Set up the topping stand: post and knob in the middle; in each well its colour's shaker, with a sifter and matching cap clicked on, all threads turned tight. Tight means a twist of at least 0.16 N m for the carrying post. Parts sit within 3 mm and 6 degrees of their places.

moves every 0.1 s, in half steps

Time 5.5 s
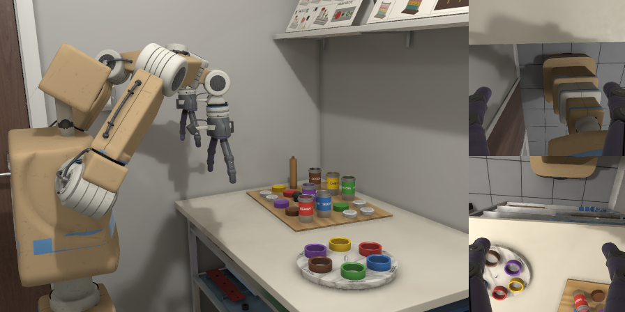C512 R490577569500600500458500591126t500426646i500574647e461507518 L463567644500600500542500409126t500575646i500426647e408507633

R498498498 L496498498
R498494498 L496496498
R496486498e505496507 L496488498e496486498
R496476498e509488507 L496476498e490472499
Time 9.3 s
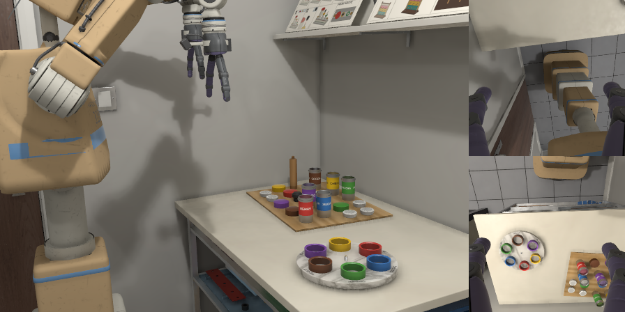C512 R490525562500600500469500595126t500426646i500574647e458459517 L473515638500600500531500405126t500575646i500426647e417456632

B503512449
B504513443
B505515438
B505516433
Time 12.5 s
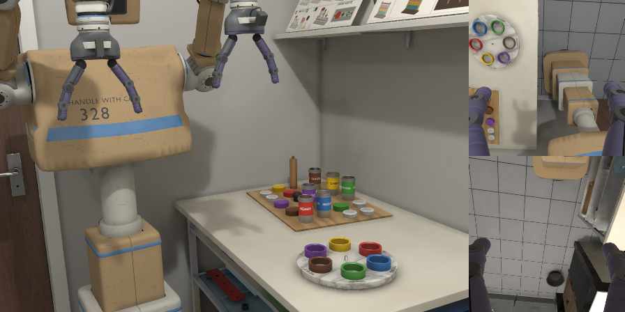C512 R435525495500600500588500548126t500426646i500574647e385459519 L508515526500600500412500453126t500575646i500426647e491456580

L502502504t500499500i500501500
L517522512500498500500t500488500i500512500e537502511
L536544520500494500500e571504527
L555564529496486498500t500489500i500511500e594510540
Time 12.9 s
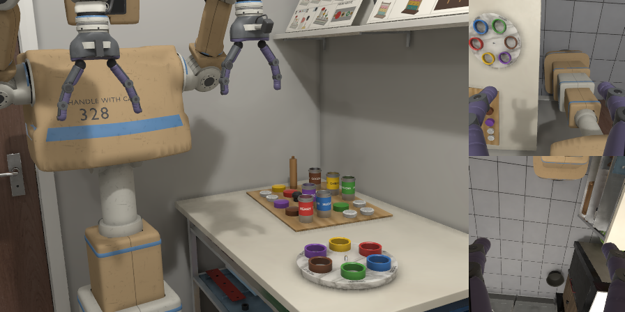C512 R435525495500600500588500548126t500426646i500574647e385459519 L512520528500600501413500451113t500565646i500436647e499456583

L563574532493476495500t500493500i500511500e599520544
L565578532493472495500t500494500i500511500
L565576532493472495500t500495500i500511500
L564578534493472495500t500494500i500511500
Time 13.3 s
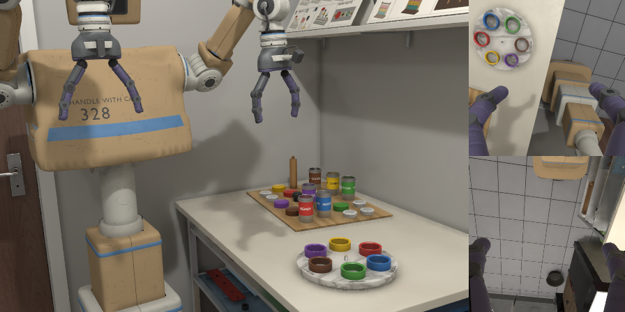C512 R436525495500600500588500548126t500426646i500574647e385459519 L527538534503600496424500435092t500557646i500448647e520462592

L562574538495472495500t500493500i500511500
L563574542495470493500t500492500i500511500
L561572544495472493500t500492500i500504500
L561568546495472493500t500492500i500505500e551552530
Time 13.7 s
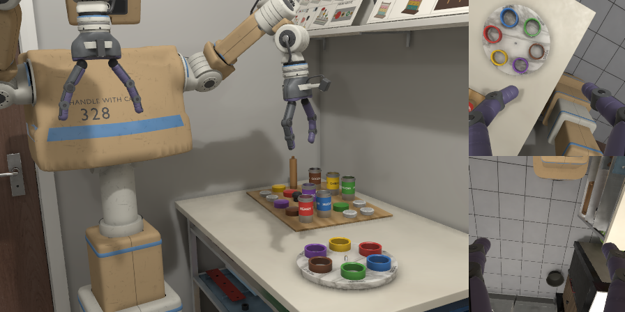C512 R436525495500600500588500548126t500426646i500574647e385459519 L541555542508599493440500420072t500548646i500459647e533472600

L562568552497472492500t500492500i500504500e548554534
L562566556497472492500t500493500e542552537
L561564558497472492500t500499500i500508499e539558541
L561558562497472492500t500489498i500521496
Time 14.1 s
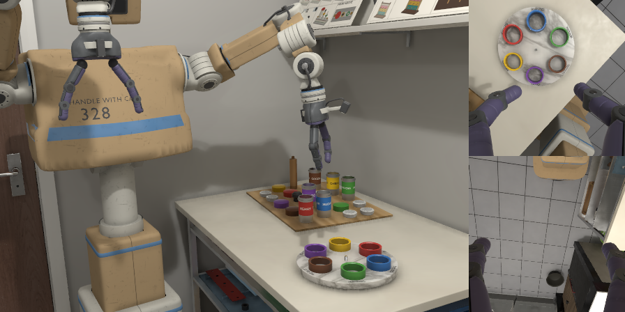C512 R436525495500600500588500548126t500426646i500574647e385459519 L556570554514599493459500409060t500540647i500464647e543484609

L560556568497470492500t500495499i500506499
L558550572497470492500t500499500i500494501
L557546577499472492500e520552555
L555538581499472492500e515552558
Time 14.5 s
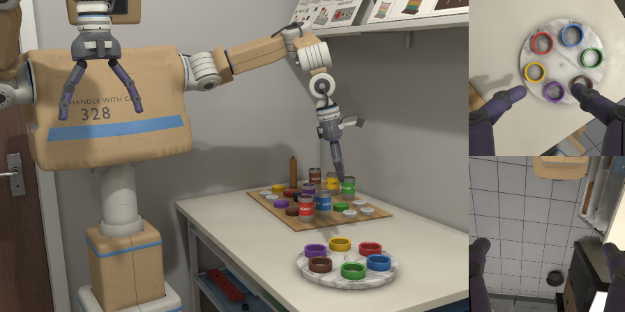C512 R436525495500600500588500548126t500426646i500574647e385459519 L570582569521598496480500402054t500537646i500466647e548495622

L554532585499472492500e509548558
L551526591499472490500e505548561
L547522594501470490500
L542516598501470492500
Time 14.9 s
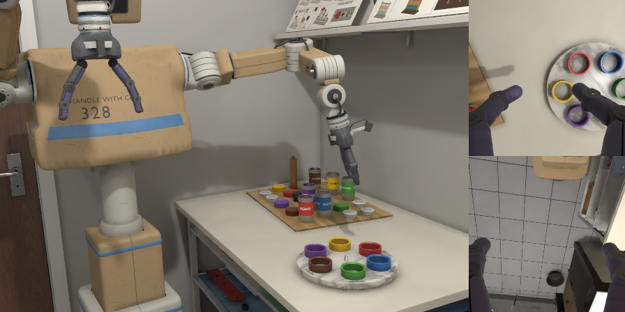C512 R436525495500600500588500548126t500426646i500574647e385459518 L582589589527596500502500400058t500537646i500463647e549504636

L538512599501472492500
L534506603501472490500
L530502604503470490500
L523500606503470492500
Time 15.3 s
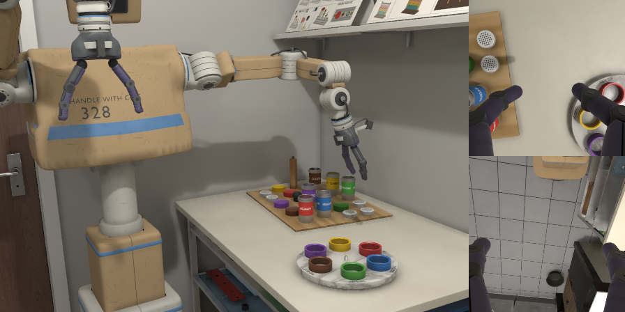C512 R436525495500600500588500548126t500426646i500574647e385459518 L591591611531595507524500403058t500537646i500463647e546512651

L517498605503472492500
Re507502505 L513498608503472490500e474518549
L509498608505470491500e474504547
L505498607505470493500e475496543
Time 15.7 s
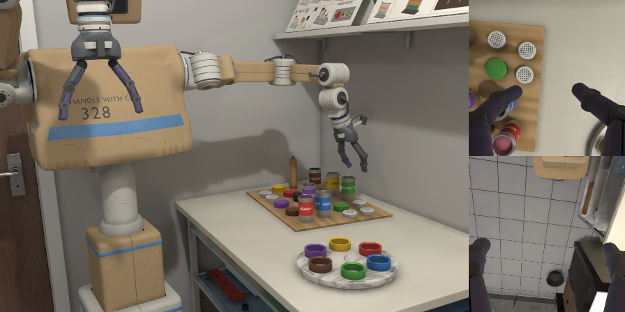C512 R436525495500600500588500548126t500426646i500574647e385459518 L595592635533593516544500410058t500537646i500463647e539517663

L499500607505472493500e473490541
L493500608505472493500e473478539
L489500607505470493500e474474533
L485500605507472495500e477474525
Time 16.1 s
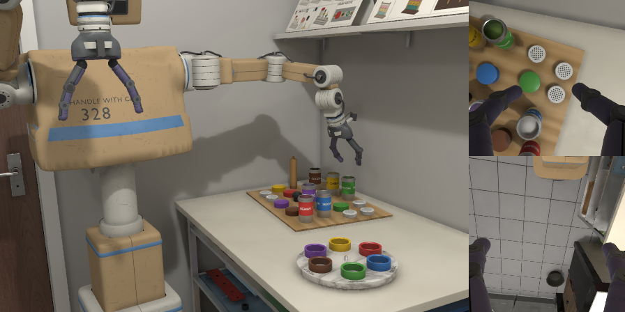C512 R436525495500600500588500548126t500426646i500574647e385459519 L594593659533591526563500422058t500537646i500463647e532513673

L481500604507472495500e477468521
L475500604505472493500
L469502603505472493500
L463502604507470495500
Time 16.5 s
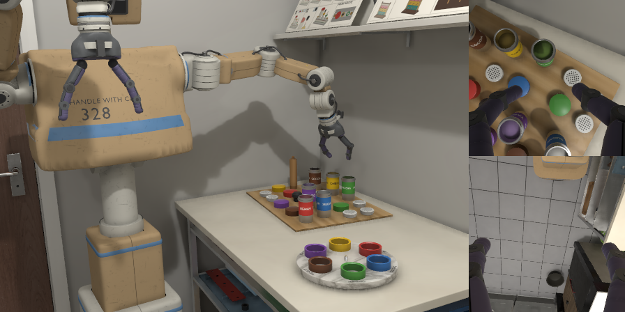C512 R436525495500600500588500548126t500426646i500574647e385459519 L591593679530588536576500435058t500537646i500463647e526508679

L461502602506472497500
L458504600506472497500e475500519
L454504597506472497500e475506519
L448504594506472497500e478506517
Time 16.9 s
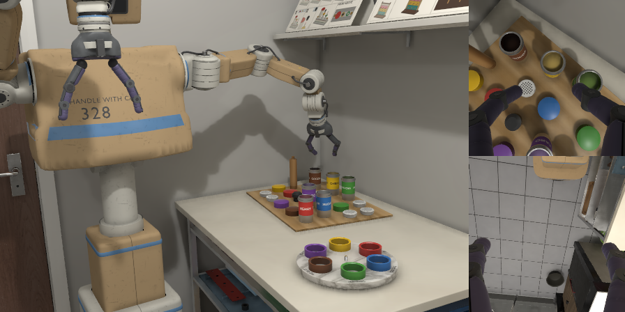C512 R436525495500600500588500548126t500426646i500574647e385459518 L581595705523585547590500456058t500537646i500463647e520507683

L442504594508470497500e478506515
L439504591508470497500e474508515
L437506587508472497500
L437506587508472499500
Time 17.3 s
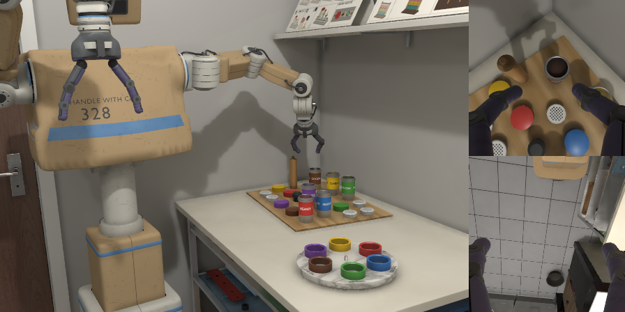C512 R436525495500600500588500548126t500426646i500574647e385459518 L568597725513582556597500477058t500537646i500463647e514509687

L439504585506474499500
L447502570504480498500
L459502553504486498500e487514506
L476500529
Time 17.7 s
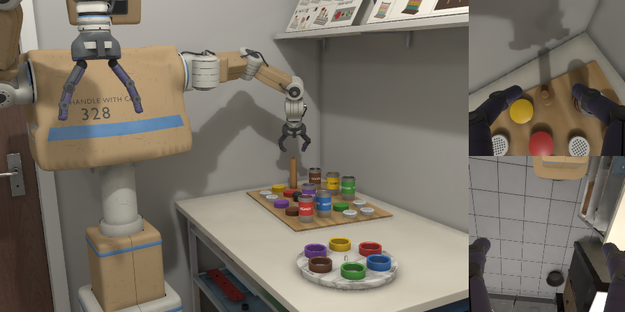C512 R436525495500600500588500548126t500426646i500574647e385459519 L557598741505580560600500492058t500537646i500463647e511511689

L491498509502498500500
hold
L498496498
L498498498t500495500i500505500
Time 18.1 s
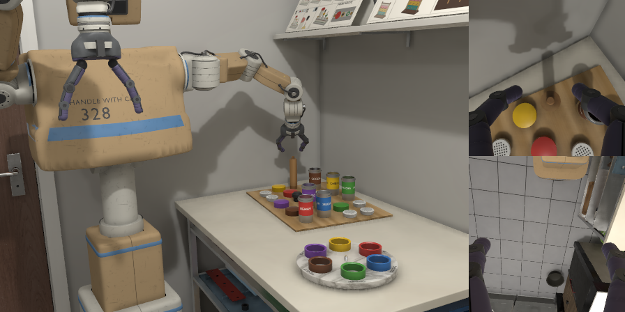C512 R436525495500600500588500548126t500426646i500574647e386459519 L557598742504579561600500493058t500537646i500463647e510511689

L501504492
L505514489t500495500i500505500
L503528490t500495500i500506500
L498542498t500495500i500506500
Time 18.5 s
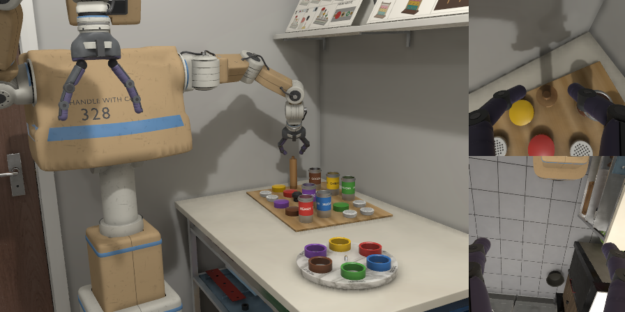C512 R436525495500600500588500548126t500426646i500574647e386459519 L558602740504579561600500493047t500532646i500469647e512513688

L498556500t500492498i500512497
L498562500t500498499i500502499e509558489
L498550500e501558492
L494534499t500502501e495544495
